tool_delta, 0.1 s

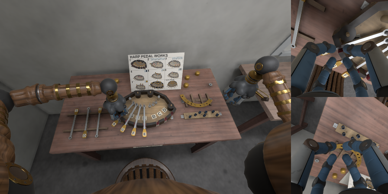R 535 712 431, 0 100 0, -97 0 23, 28, tips 0 -24 179, 24 0 179, 0 24 179, -24 0 179. L -181 808 376, -1 100 -3, 23 3 97, 31, tips 0 25 178, 26 0 179, 0 -25 179, -25 0 179. Base. Head -4 58. Camera 934, 0 85 53, 100 0 0

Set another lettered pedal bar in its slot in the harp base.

R500500500500500500501t500500500i500500500m500501500r500500500 L534487505499500468501t500500500i500500500m500500500r499500500 B500500500
